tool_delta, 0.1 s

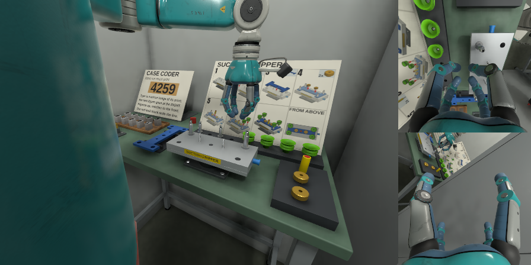R 425 -44 -132, -13 16 98, 97 -20 16, 126, tips 0 -73 123, 72 0 123, 0 72 123, -72 0 123. L 105 119 405, -1 100 -1, 25 0 -97, 24, tips 0 18 123, 18 0 123, 0 -19 123, -19 0 123. Base. Head 59 23. Camera 256, 0 40 92, 100 0 0

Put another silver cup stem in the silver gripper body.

R499500500 L500451513500500500501t500500500i500500500m500500500r500500500 B500500500
